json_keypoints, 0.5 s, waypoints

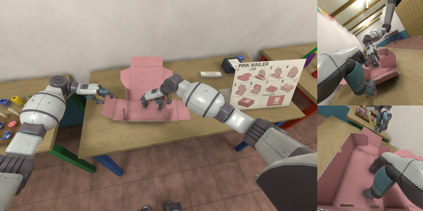R 627 -57 803, 1 0 -100, 42 91 0, 71, tips 21 13 153, 30 105 154, 6 103 154. L 665 210 878, -4 -54 -84, 7 84 -54, 34, tips 23 -21 139, 23 -97 141, 9 -54 93. Base. Head -9 54. Camera 107 -11 1532, 58 -10 -81, -16 -99 0
{"right": {"points": [625.9, -56.5, 922.6, 607.6, -97.9, 802.5, 645.5, -15.1, 802.7], "thumb": [21.5, 12.5, 153.0], "index": [30.0, 104.7, 154.4], "middle": [5.9, 103.3, 153.8]}, "left": {"points": [669.2, 275.6, 978.2, 666.6, 233.1, 862.8, 663.1, 187.7, 892.4], "thumb": [23.2, -20.7, 138.8], "index": [23.0, -96.6, 141.2], "middle": [8.5, -54.3, 92.7]}, "base": [0.0, 0.0, 0.000], "head": [-0.163, 0.947]}

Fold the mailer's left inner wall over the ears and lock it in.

{"right": {"points": [623.8, -58.4, 906.9, 605.7, -100.3, 786.9, 643.6, -17.5, 786.9], "thumb": [21.6, 12.3, 153.3], "index": [30.1, 103.7, 155.1], "middle": [5.8, 103.0, 153.9]}, "left": {"points": [658.6, 195.2, 1038.2, 655.6, 155.6, 921.8, 652.1, 109.6, 950.1], "thumb": [23.4, -20.8, 139.9], "index": [22.9, -96.0, 140.7], "middle": [8.3, -54.1, 92.2]}, "base": [-0.1, 0.4, 0.000]}
